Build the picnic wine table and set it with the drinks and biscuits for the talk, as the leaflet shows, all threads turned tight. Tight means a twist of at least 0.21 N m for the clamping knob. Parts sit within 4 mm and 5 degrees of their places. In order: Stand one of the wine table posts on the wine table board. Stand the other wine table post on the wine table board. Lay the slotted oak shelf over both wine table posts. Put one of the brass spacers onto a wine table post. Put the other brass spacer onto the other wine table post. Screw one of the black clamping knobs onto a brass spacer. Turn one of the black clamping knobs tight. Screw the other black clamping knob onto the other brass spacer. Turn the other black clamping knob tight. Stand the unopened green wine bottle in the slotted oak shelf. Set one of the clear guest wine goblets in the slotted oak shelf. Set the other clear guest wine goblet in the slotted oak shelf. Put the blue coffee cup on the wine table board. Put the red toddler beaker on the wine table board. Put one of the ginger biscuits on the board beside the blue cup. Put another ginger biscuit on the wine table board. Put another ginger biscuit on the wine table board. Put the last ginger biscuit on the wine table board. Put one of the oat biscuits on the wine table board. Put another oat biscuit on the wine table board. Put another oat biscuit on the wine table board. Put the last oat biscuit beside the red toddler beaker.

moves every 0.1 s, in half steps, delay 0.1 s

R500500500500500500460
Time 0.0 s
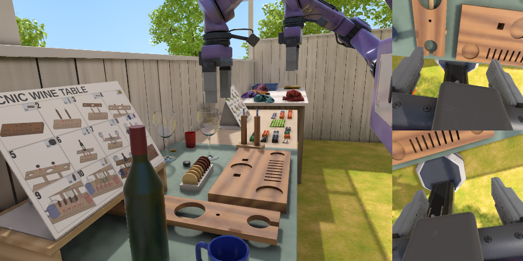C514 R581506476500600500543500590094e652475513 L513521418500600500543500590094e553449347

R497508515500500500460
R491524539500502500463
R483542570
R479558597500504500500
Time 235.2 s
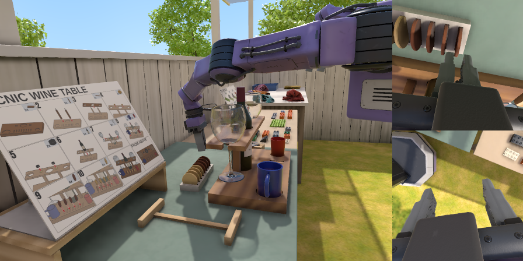C514 R624510531480598496483500598070e715472510 L502579489517598494531500595013e520497417

L502550499
L499536498
L500522500
hold
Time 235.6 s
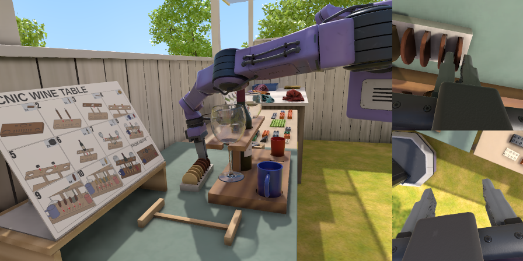C514 R624510531480598496483500598070e715472510 L502588489517598495531500595013e522503419

hold
hold
hold
L500498500500500500497
hold
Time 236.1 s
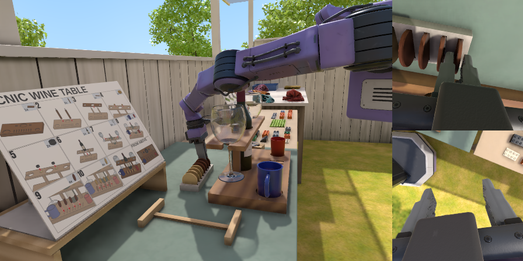C514 R624510531480598496483500598070e715472510 L502588489517598495531500595013e522504419

L500500500500500500497
hold
L500500500500500500497
hold
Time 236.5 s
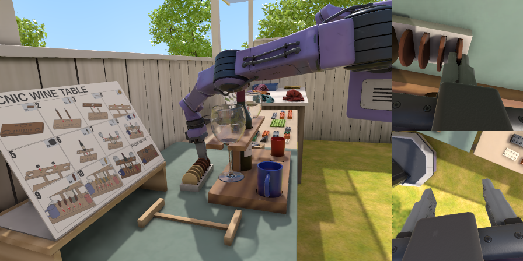C514 R624510531480598496483500598070e715472510 L502588489517598495531500595005e522504419

hold
L500500500500500500507
L500488500
L500466500
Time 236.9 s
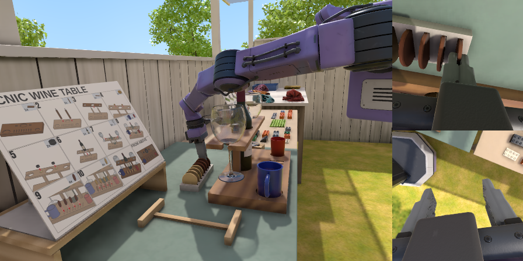C514 R624510531480598496483500598070e715472510 L502588489517598495531500595005e522503419

L500438500
L504412498e477448474
L511392499501500502500e473440471
L519378501
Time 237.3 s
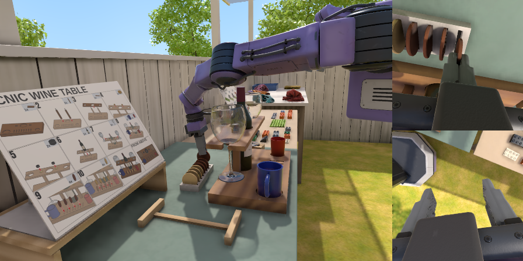C514 R624510531480598496483500598070e715472510 L503578489516599495531500595005e518496415

L530372502501502502500
L543372504502502504500
L557378506502502504500e495428478
L569384506503500505500e499432478
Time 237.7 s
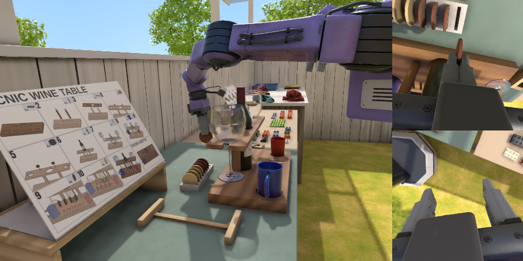C514 R624510531480598496483500598070e715472510 L508557489514599496531499595005e516483410

L582394506503500505500e505436484
L591402506504500507500e509438486
L602414500505500509500
L612428492505500509500
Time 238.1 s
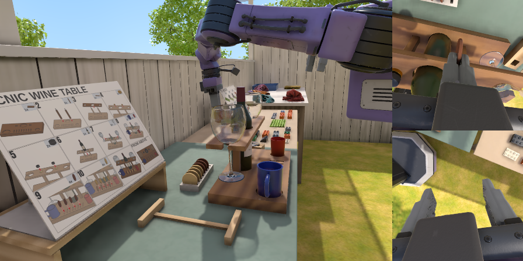C514 R624510531480598496483500598070e715472510 L521539490510599498531498595005e517472408

L617448478505500509500
L622468464504500507500e511452483
L619492450502500508500e508462482
L615514439501500506500e505472484
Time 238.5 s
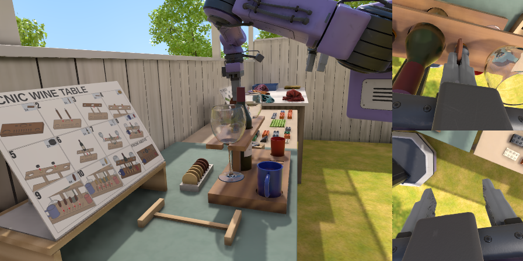C514 R624510531480598496483500598070e715472510 L538531488505600501532497595005e519464405

L603536429501500506500e502480483
L586554420501500506500e497488481
L563572410500502509500e490498478
L539582404500502509500e486508474
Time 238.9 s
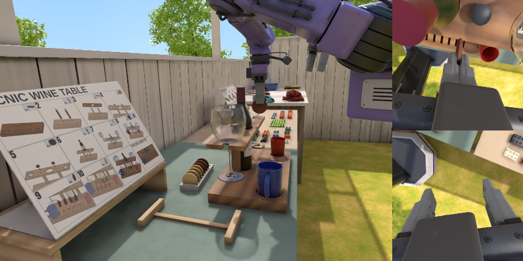C514 R624510531480598496483501598070e715472510 L556535477500600502532498595005e519460402

L517592405500502509500e479518470
L499596405502504508500e475526466
L487598407502504508500e472534465
L481598410502504508500e472540465
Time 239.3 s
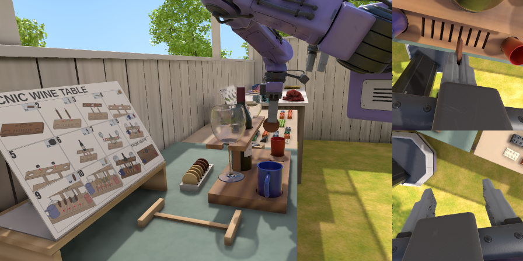C514 R624510531480598496483500598070e715472510 L560552459494600503533499594005e515464396

L479600414502504508500e475546470
L480604420499504507500e477550478
L483598434501502506500e479550486
L490586456500502504500e488548504
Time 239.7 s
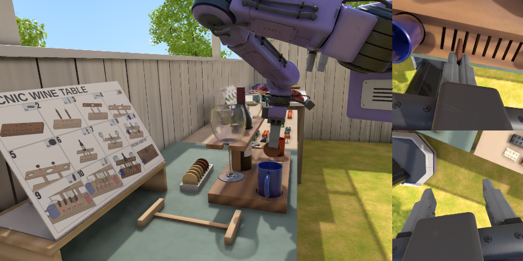C514 R624510531480598496483500598070e715472510 L557569445490599504535500593005e511472392

L494560476e492536506
L497534490
L499512498
hold
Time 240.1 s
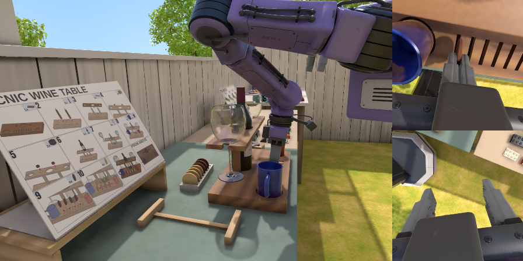C514 R624510531480598496483500598070e715472510 L556579440488599505536500593005e510477393

L500500500
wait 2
L500504500
L500510500
L500514500
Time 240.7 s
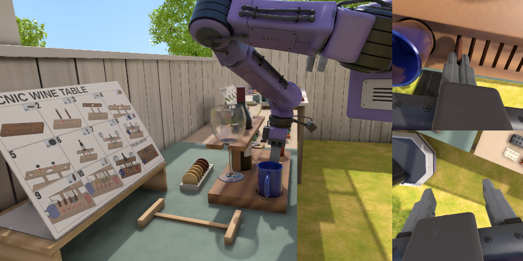C514 R624510531480598496483500598070e715472510 L556579441488599505536500593005e510477393

L500514500
L500514500
L500514500
L500514500
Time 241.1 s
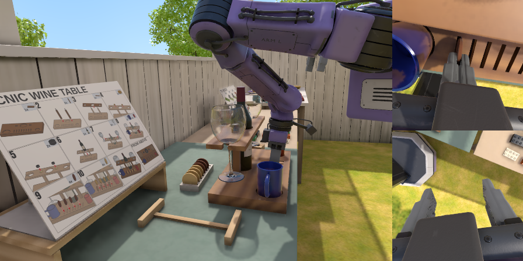C514 R624510531480598496483500598070e715472510 L556582440488599504536500593005e510479394

L500514500
L500514500
L500516500
L500514500
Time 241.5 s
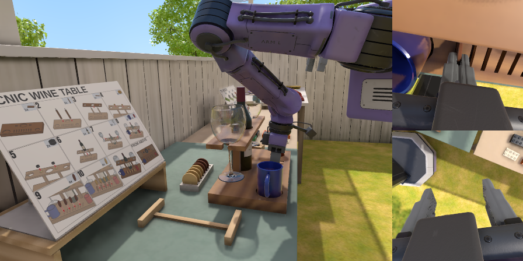C514 R624510531480598496483500598070e715472510 L556584441488599504536500593005e510480395

hold
hold
L500500500
hold
hold
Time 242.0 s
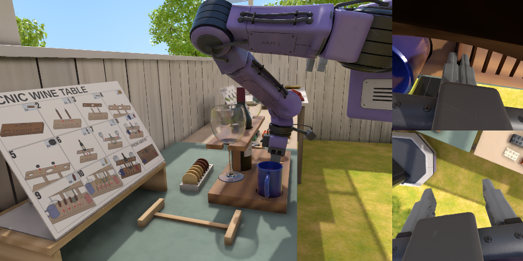C514 R624510531480598496483500598070e715472510 L556585441488599505536500593005e510480396

hold
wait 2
L499500498500500500510
L499500498500500500509
hold
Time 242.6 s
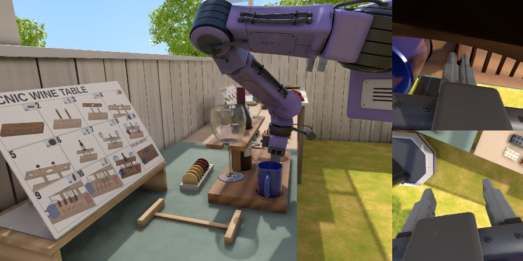C514 R624510531480598496483500598070e715472510 L556585441488599505536500593014e510480395

hold
L500488500
L500466500
L498436501
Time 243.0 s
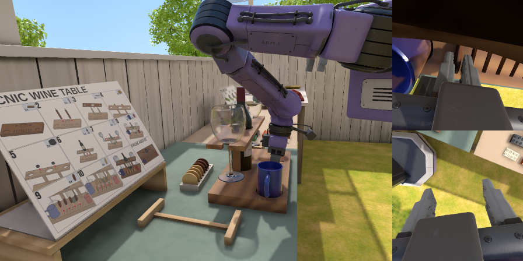C514 R624510531480598496483500598070e715472510 L556584440488599505536500593014e510480395

L493406504499500498500e502444453
L487386509498500496500e504436439
L478376514496498493500e504442427
L469374519496498488500e508450426
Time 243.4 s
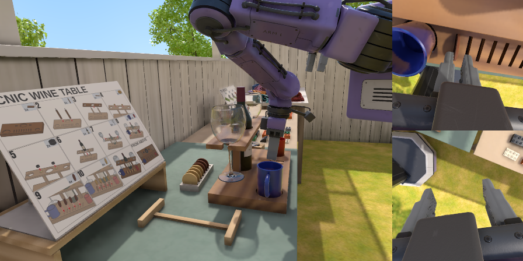C514 R624510531480598496483500598070e715472510 L554566442490599504536500593014e511469386

L460374526495498487500e508460430
L448378530495498487500e508470439
L435388535494498485500e507480453
L419408539494498485500e503494467
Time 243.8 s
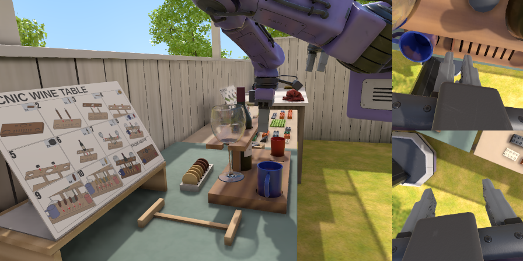C514 R624510531480598496483500598070e715472510 L546546446497600501535500594014e512464374

L401434544496498484500
L388464549499498485500
L380494551499498485500
L383520558498498488500e489528540
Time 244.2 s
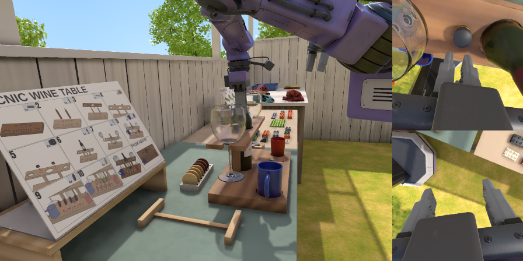C514 R624510531480598496483500598070e715472510 L531538453506600500534498594014e512464372

L393542567497498490500e489534565
L405556576496498493500e493538585
L418568585496498493500e501540599
L431578587497498495500e507548607
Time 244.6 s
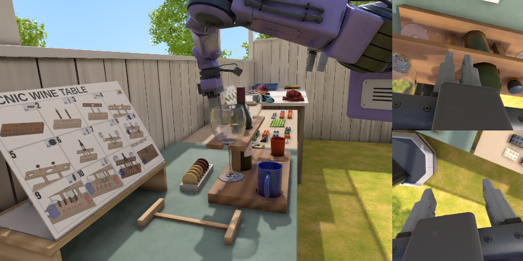C514 R624510531480598496483500598070e715472510 L512545466513599497532498595014e510471386

L442588586497498495500e514562611
L450598577496498497500e520570605
L460610565497498499500e523580594
L471612547e523578576
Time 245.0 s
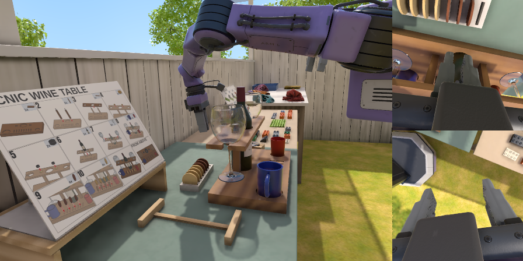C514 R624510531480598496483500598070e715472510 L503558478516599495531500595014e512478400

L484600529500498500500
L492574515
L498544505
hold
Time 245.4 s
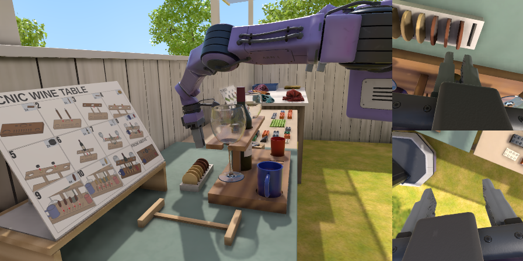C514 R624510531480598496483500598070e715471510 L500574483517598494530500595014e516491411

hold
hold
hold
L501522502
L501544502
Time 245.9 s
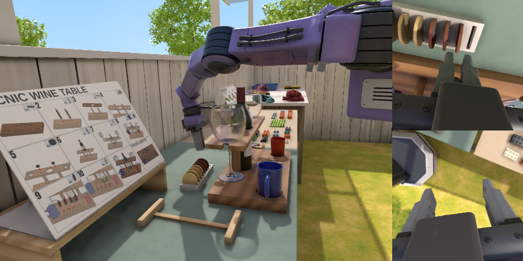C514 R624510531480598496483500598070e715471510 L500575483517598495530500595014e516491411

L501562502
L501560502
L501550502
L500536500
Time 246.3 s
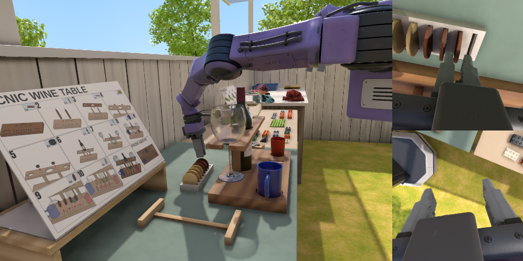C514 R624510531480598496483500598070e715471510 L500583483517598495530500595014e517496414

L500522500
hold
hold
hold
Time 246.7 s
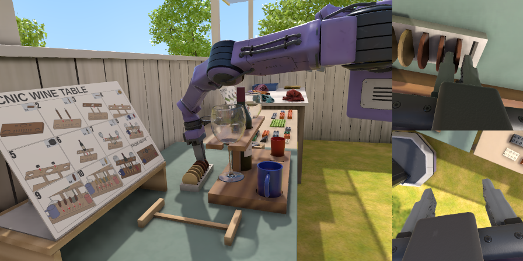C514 R624510531480598496483500598070e715471510 L500588483517598495530500595014e519499415

L499498498500500500497
hold
L500498500500500500497
L500500500
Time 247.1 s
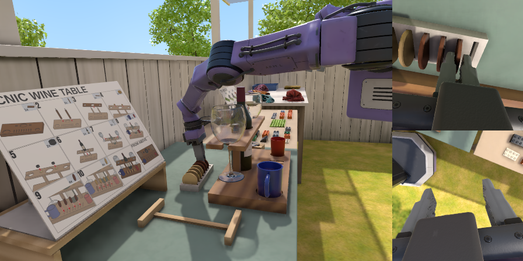C514 R624510531480598496483500598070e715471510 L500588483517598495530500595006e518499415

L500500500500500500497
hold
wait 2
L500496500
L500478500500500500507e494490492
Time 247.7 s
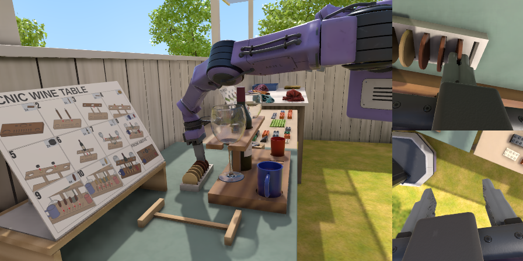C514 R624510531480598496483500598070e715471510 L500588483517598495530500595005e518499415

L500454500e488478486
L502424499
L504402495501500502500
L510382488
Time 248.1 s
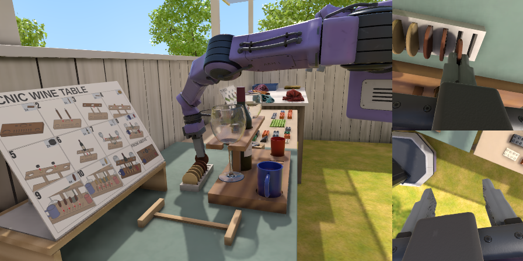C514 R624510531480598496483500598070e715472510 L500580483516599495530500595005e517495413

L516374483501500502500e480424454
L525372471499502503500e481424444
L532374462500502504500
L542382451501502506500
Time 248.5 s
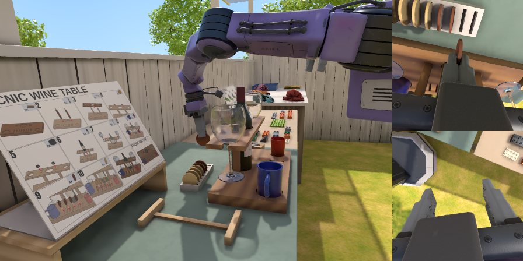C514 R624510531480598496483501598070e715472510 L504557479514599496531500595005e513479402

L550388441501502506500
L560400434500502509500e497434418
L570408431500502509500e501442418
L581422432501502511500e506448422
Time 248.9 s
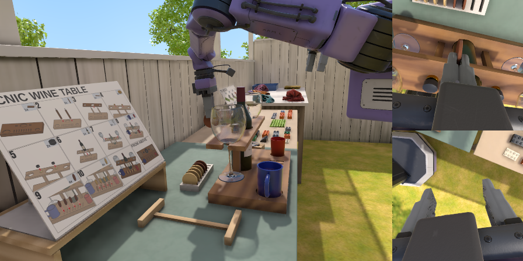C514 R624510531480598496483501598070e715472510 L513539469508600497532500595005e512467388

L593436432501502511500e510454429
L605458437501502511500e511462444
L615480443501500511500e512466459
L620506454503502510500e512472484
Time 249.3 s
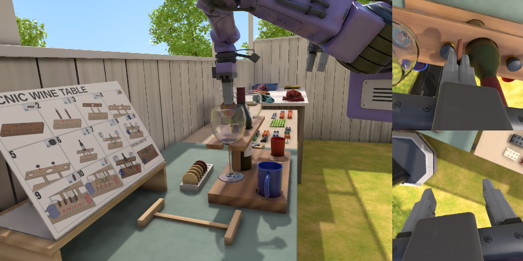C514 R624510531480598496483500598070e715472510 L529530459501600499533500594005e514460378

L622528462504502512500e514474506
L617550473505504513500e513480532
L608568481505504513500
L589590489506504511500
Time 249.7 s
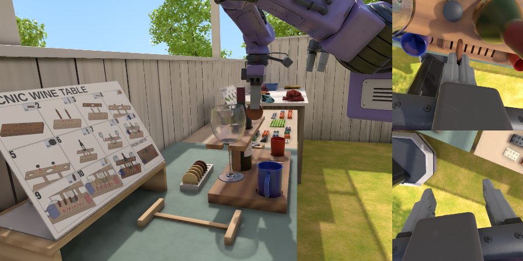C514 R624510531480598496483500598070e715472510 L549537453493600502534501594005e516456382

L569608493505502509500e506514579
L548624497e501534583
L531630499504502503500e499550582
L520634499e498560576
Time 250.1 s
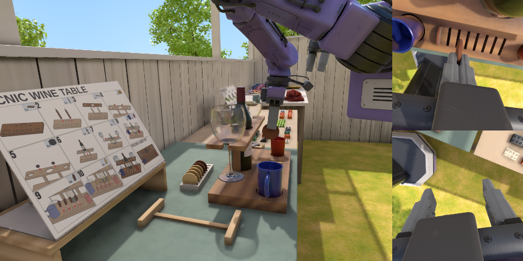C514 R624510531480598496483500598070e715472510 L559556453489599503535501594005e517459396

L511630499503502501500e498568569
L506612499e497566554
L502588499
L500554500
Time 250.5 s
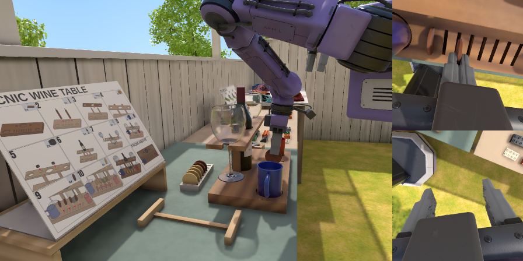C514 R624510531480598496483500598070e715472510 L560574452488599504536500593005e517468404

hold
hold
hold
hold
L500504500
